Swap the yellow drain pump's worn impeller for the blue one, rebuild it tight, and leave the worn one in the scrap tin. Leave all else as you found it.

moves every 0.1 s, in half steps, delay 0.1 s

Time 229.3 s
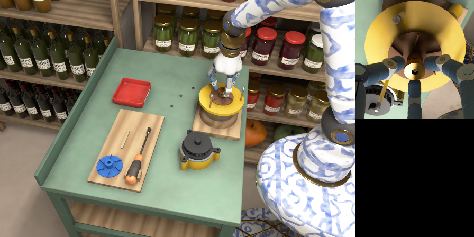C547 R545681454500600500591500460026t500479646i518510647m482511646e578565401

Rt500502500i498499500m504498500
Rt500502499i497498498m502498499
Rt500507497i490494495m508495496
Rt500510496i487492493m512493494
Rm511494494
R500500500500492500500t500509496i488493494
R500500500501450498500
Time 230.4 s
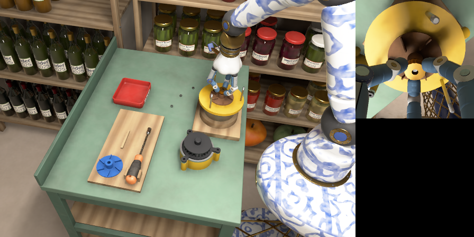C547 R545681454500600500597500526021t500482646i515510646m483508646e580565403

R500498500500376500500t500512494m516493491
R500498500500378500500i484489491
R499498502501378498500
R499498502501378498500
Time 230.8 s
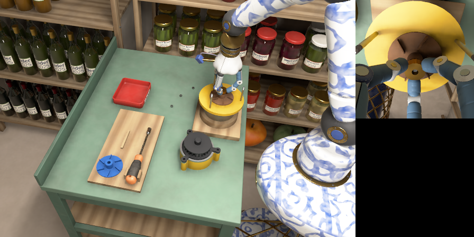C547 R545681453500600500540500592020t500482646i515509646m484508646e583565405

R499498502500378500500
R500498503500378500500i485489491m517494492e521500515
R499498502500378500500
R500498500500378500500
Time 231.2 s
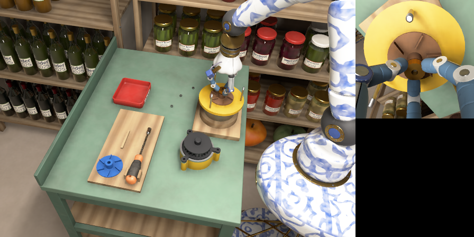C547 R545681454500600500454500589020t500482646i515509646m484508646e586565408

R500498500500376500500
R499498502500378500500
R499498502501378498500
R500498500501378498500
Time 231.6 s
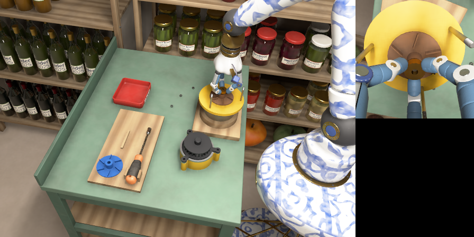C547 R545681454500600500402500519020t500482646i515509646m484508646e589565410

R500498500500378500500
R500498500500378500500m516495492
R500498500500378500500
R500498500501378498500e520502516
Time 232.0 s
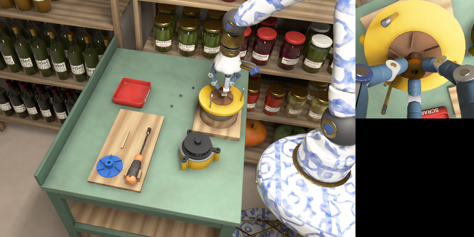C547 R545681454500600500424500435020t500482646i516509646m484509646e592565413

R500498500503378500500
R500498500502378501500
R500498500500386500500
R500498500500426500500
